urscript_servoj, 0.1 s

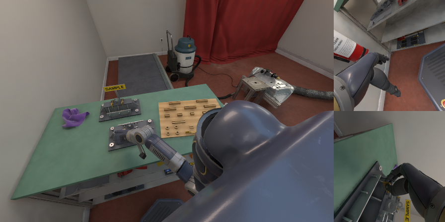R joints 32 2 -38 97 22 -48 -79, 523 -128 968, 61 -25 -75, 42 91 4, 0, tips 15 39 124, 23 54 125, 6 53 125, -10 43 56, -22 42 51. L joints -26 -31 8 37 17 30 4, 92 271 616, 0 0 -100, -100 0 0, 96, tips 15 12 123, 21 -106 124, 4 -106 125, -13 -107 122, -28 -104 102. Torso joints 745. Base. Head -45 48. Camera 87 -55 1605, 48 -47 -74, -70 -71 0
servoj([0.5620, 0.0307, -0.6713, 1.7008, 0.3753, -0.8302, -1.3735]) # right
rq_move(255) # right
set_thumb([0.015, 0.039, 0.124]) # right
set_index([0.023, 0.054, 0.125]) # right
set_middle([0.006, 0.053, 0.125]) # right
set_ring([-0.010, 0.043, 0.056]) # right
set_little([-0.022, 0.042, 0.051]) # right
servoj([-0.4567, -0.5457, 0.1338, 0.6408, 0.2914, 0.5308, 0.0657]) # left
rq_move(0) # left
set_thumb([0.015, 0.012, 0.123]) # left
set_index([0.021, -0.106, 0.124]) # left
set_middle([0.004, -0.106, 0.125]) # left
set_ring([-0.013, -0.107, 0.122]) # left
set_little([-0.028, -0.104, 0.102]) # left
set_torso([0.745])
set_base([0.000, 0.000, 0.0000])
set_head([-0.7808, 0.8364])

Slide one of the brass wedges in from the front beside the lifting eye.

servoj([0.5599, 0.0485, -0.6699, 1.6890, 0.3793, -0.8300, -1.3641]) # right
set_thumb([0.016, 0.057, 0.117]) # right
set_index([0.022, 0.045, 0.121]) # right
set_middle([0.005, 0.043, 0.120]) # right
set_ring([-0.011, 0.042, 0.056]) # right
set_little([-0.021, 0.041, 0.051]) # right
